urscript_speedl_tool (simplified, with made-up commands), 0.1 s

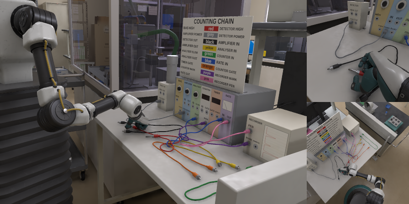R -82 463 1180, -36 85 39, 73 0 68, 16, tips 17 25 107, 17 69 108, 6 43 74, -10 40 66, -22 40 59. Base. Camera 1266, 1 27 96, 100 -3 0

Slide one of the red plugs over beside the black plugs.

speedl(in_tool([0.000, 0.000, 0.000, 0.00, 0.00, 0.00]), a=5)
rq_move(213)
set_thumb([0.000, 0.000, 0.000])
set_index([0.000, 0.000, 0.000])
set_middle([0.000, 0.000, 0.000])
set_ring([0.000, 0.000, 0.000])
set_little([0.000, 0.000, 0.000])
set_base([0.000, 0.000, 0.00])
